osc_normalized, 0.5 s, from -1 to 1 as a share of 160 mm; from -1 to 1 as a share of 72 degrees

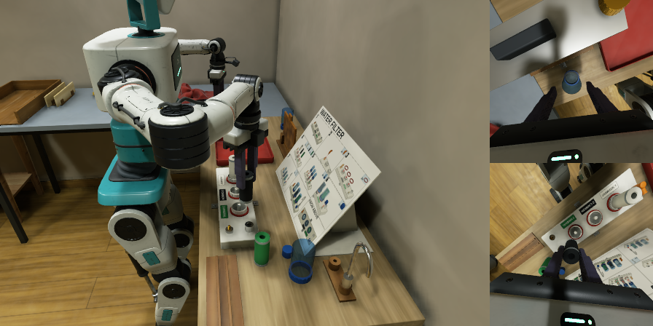R 328 -242 163, 0 -1 -100, 69 73 -1, 37. L 267 437 131, 0 0 -100, -24 -97 0, 76. Base. Camera 260 -941 648, 8 85 -52, 100 -9 0

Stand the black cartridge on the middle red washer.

[-0.114, 0.625, -0.139, 0.004, 0.000, -0.006, 0.52, 0.000, 0.000, 0.000, 0.000, 0.000, 0.000, -0.18, 0.000, 0.000, 0.000]
